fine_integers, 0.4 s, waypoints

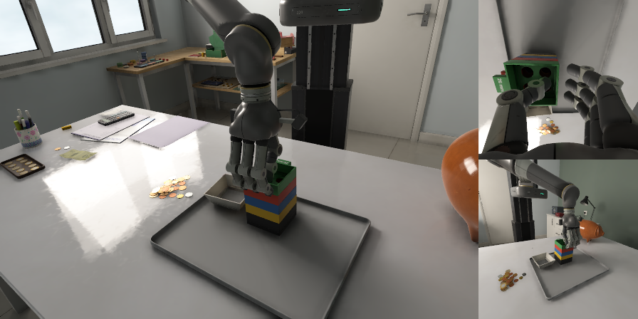R 623 -5 905, 8 5 -100, 98 -21 7, 26, tips 0 -26 176, 30 24 178, 0 24 178, -30 24 178. Base. Camera 1156 199 1269, -79 -38 -48, -39 92 -8
62344,-493,90517,24227,19712,1465,2640,0,-2573,17562,3035,2381,17808,0,2396,17779,-3034,2377,17812,0,0,0

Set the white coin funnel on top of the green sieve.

60962,-1664,94746,24237,19886,1669,10347,0,-6872,17597,3034,6648,17849,0,6669,17821,-3034,6645,17853,-3,0,1
